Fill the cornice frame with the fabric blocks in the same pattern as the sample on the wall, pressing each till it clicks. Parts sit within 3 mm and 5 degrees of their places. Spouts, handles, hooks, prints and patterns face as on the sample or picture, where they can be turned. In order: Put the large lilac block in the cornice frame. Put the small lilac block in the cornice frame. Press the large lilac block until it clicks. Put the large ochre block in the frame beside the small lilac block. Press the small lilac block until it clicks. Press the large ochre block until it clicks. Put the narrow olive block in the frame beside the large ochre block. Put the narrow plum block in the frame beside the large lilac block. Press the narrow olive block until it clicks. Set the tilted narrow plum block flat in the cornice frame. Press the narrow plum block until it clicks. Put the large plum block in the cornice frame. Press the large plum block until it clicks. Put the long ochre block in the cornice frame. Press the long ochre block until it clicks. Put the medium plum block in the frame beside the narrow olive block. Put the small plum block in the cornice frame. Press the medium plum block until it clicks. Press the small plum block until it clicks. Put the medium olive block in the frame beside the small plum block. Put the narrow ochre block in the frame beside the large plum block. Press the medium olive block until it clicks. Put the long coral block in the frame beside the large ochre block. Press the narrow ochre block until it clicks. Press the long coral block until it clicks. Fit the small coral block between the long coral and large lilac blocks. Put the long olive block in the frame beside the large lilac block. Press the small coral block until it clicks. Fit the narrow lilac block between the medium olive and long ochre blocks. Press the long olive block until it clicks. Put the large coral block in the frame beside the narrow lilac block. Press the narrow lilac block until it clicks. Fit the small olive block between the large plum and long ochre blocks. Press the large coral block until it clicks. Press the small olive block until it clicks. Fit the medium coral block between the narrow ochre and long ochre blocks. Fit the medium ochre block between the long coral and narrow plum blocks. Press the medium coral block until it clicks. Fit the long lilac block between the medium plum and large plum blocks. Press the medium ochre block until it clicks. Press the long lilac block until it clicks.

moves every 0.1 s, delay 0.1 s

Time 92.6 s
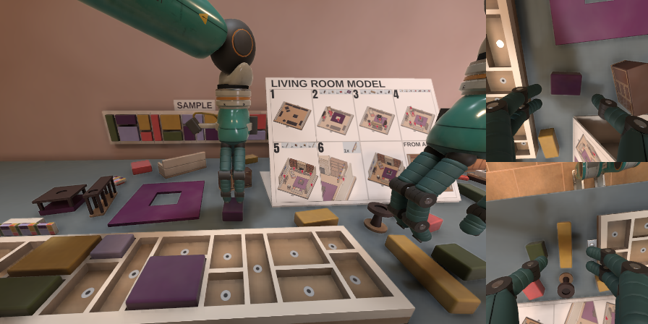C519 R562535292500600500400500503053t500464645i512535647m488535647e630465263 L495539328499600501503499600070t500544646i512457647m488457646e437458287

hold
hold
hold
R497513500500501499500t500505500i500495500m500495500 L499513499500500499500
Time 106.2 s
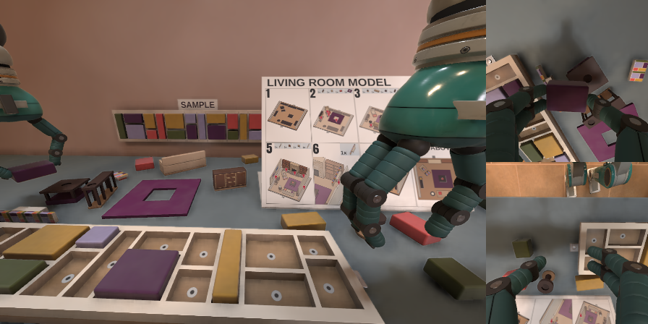C519 R542529286501600500400501500058t500462645i512537647m488537647e616473281 L391530332500600500549500587052t500535645i512466647m488466646e383455260

B496467523
B496466524
B496464526
B496463527
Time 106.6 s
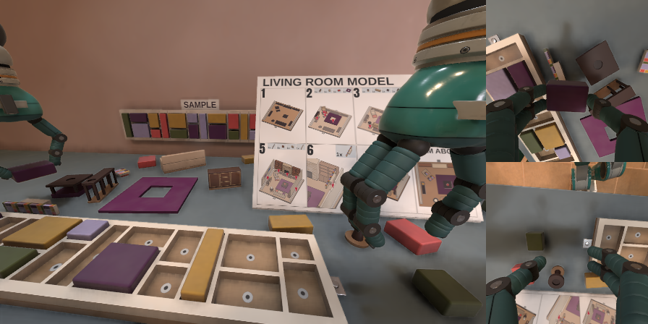C519 R542529286501600500400501500058t500462645i512537647m488537647e616473281 L391530332500600500549500587052t500535645i512466647m488466646e383455260

B496462527
B496461527
B496460528
B496460528
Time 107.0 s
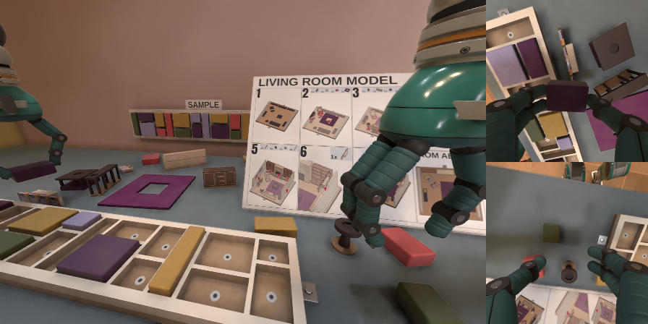C519 R542529286501600500400501500058t500462645i512537647m488537647e616473281 L391530332500600500549500587052t500535645i512466647m488466646e383455260

B496460528
B496460528
B496460528
B496460528
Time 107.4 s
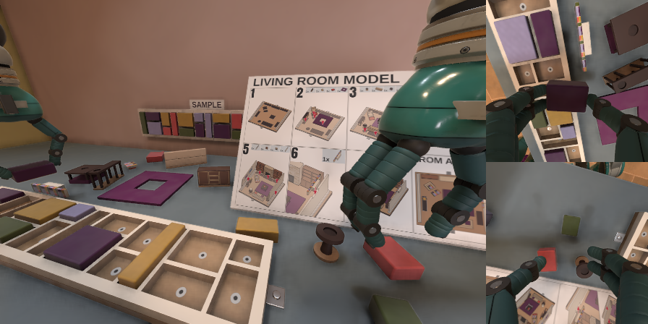C519 R542529286501600500400501500058t500462645i512537647m488537647e616473281 L391530332500600500549500587052t500535645i512466647m488466646e383455260

B496461528
B496462527
B496463526
B497465525
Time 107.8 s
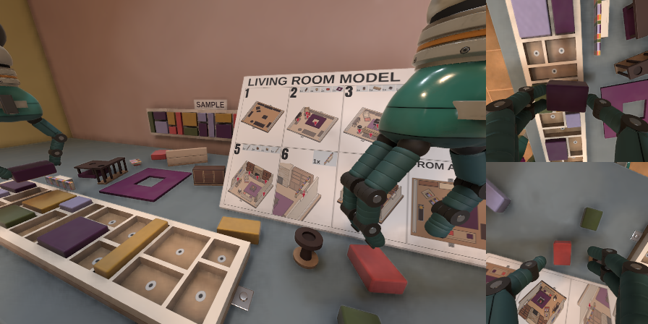C519 R542529286501600500400501500058t500462645i512537647m488537647e616473281 L391530332500600500549500587052t500535645i512466647m488466646e383455260

B497466524
B497468523
B496469522
B497471520
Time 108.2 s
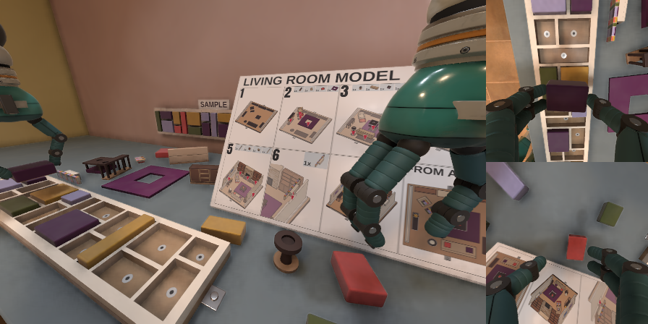C519 R542529286501600500400501500058t500462645i512537647m488537647e616473281 L391530332500600500549500587052t500535645i512466647m488466646e383455260

B497473518
B497476517
B497479516
B498481514
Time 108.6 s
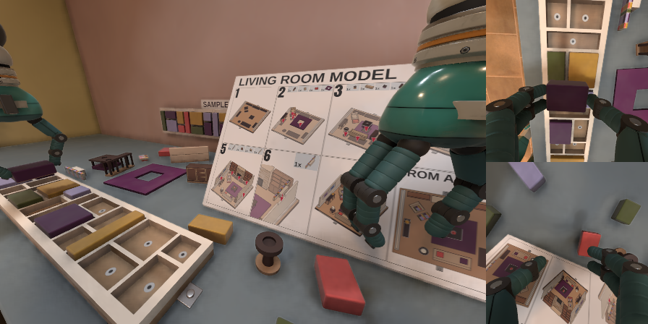C520 R542529286500600500400500500058t500462645i512537647m488537647e616473281 L391530332500600500549500587052t500535645i512466647m488466646e383455260

B498483512
B498485510
B499488508
B499492506
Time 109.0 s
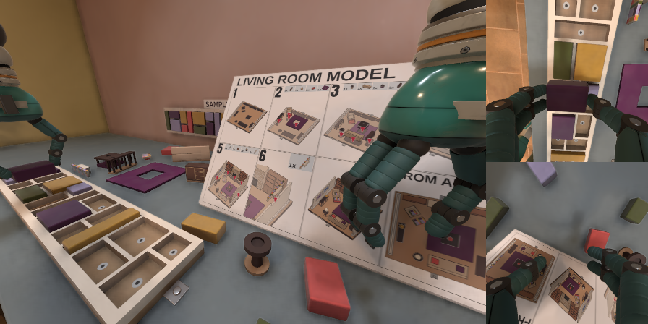C519 R542529286501600500400501500058t500462645i512537647m488537647e616473281 L391530332500600500549500587052t500535645i512466647m488466646e383455260

B499495504
B500497502
hold
hold
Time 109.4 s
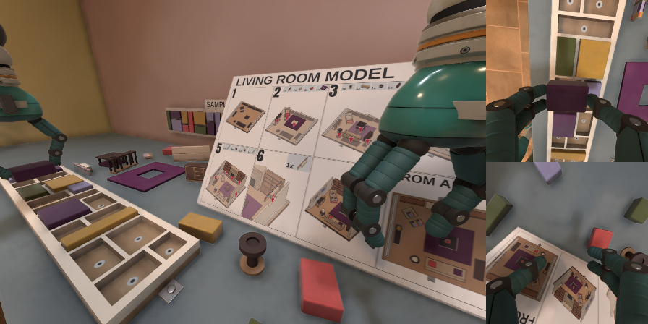C519 R542529286501600500400501500058t500462645i512537647m488537647e616473281 L391530332500600500549500587052t500535645i512466647m488466646e383455260

hold
hold
hold
hold
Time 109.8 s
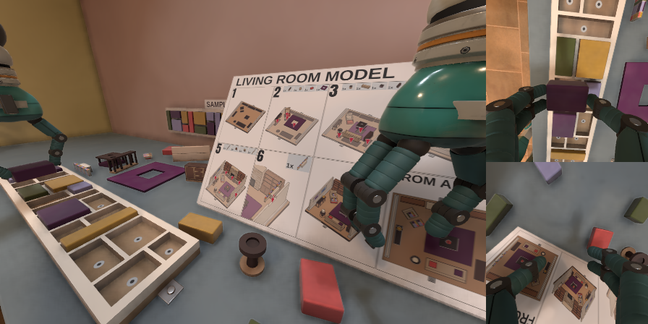C519 R542529286501600500400501500058t500462645i512537647m488537647e616473281 L391530332500600500549500587052t500535645i512466647m488466646e383455260

R501483500 L503508499502501499500
R504467500 L505515497503503498500
R518460500 L505516496503503497500
R535462500500501500500 L505514497503503498500
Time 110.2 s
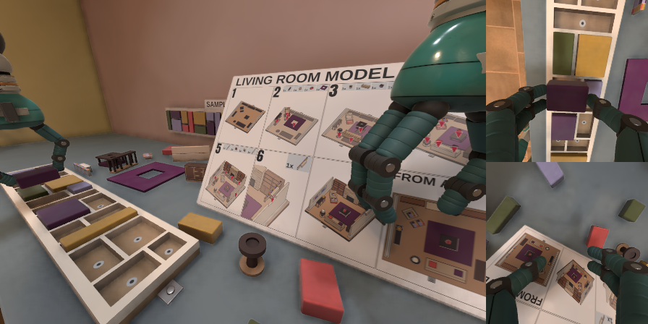C519 R544520286500600500400500500058t500462645i512537647m488537647e617468280 L392534332502600503551497586052t500535645i512466647m488466646e382456259

R550473500 L504508498
R558487499
R561495499
R562498500500501499500
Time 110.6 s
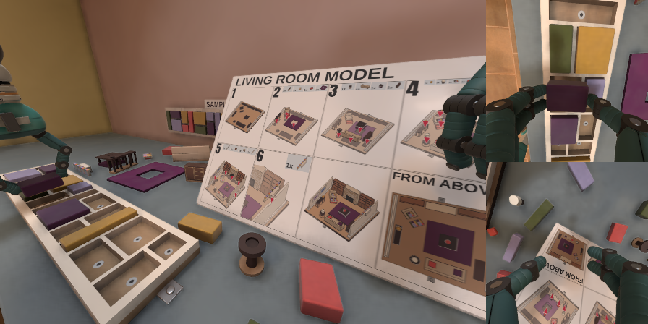C519 R565510285500600500400500501058t500462645i512537647m488537647e631452257 L393537331503600505553494585052t500535645i512466647m488466646e380457258

R563499500e499455433
R563500501500501499500
R562500502
R562501504
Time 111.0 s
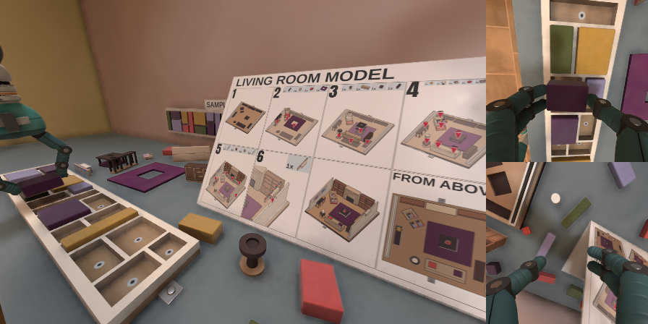C519 R592510285500600500400500503058t500462645i512537647m488537647e632433228 L393538331503600505553494585052t500535645i512466647m488466646e380457258

R561500507500501499500
R560500510
R559500515
R558501520500500499500
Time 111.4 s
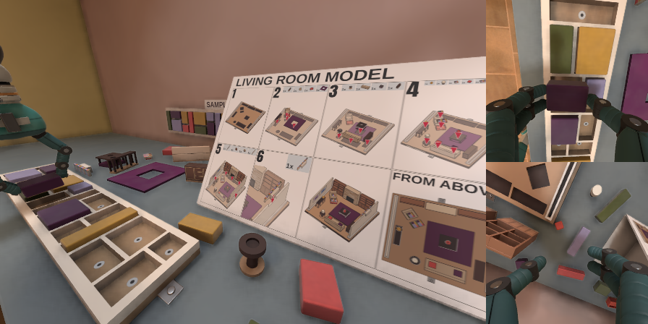C519 R618510289500600500400500504058t500462645i512537647m488537647e630428219 L393538331503600505553494585052t500535645i512466647m488466646e380458258

R555501525
R552502530500501499500
R549506533
R545514533
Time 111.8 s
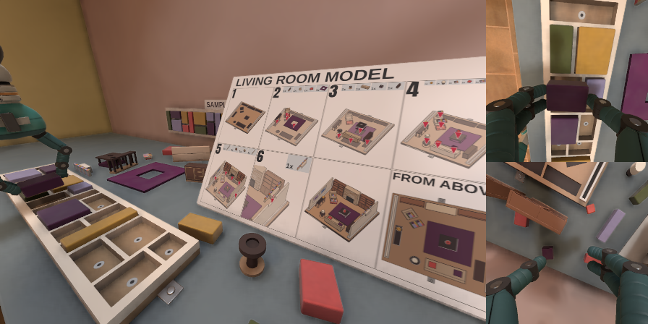C519 R642511300499600500400499505058t500462645i512537647m488537647e632433227 L393538331503600505553494585052t500535645i512466647m488466646e380457258

R535530527500501499500
R524544519
R513548511
R505543506500500499500
